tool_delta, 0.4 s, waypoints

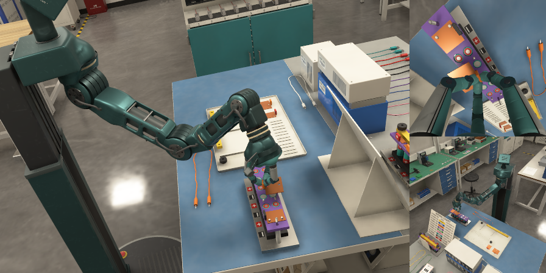R 40 742 810, -4 100 8, -51 -9 86, 2, tips 0 -7 150, 12 7 153, -7 4 150. Base. Camera 880, -10 57 82, 98 18 0

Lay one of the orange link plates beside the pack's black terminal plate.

R530482511505510492498t501507497i480486485m508500497
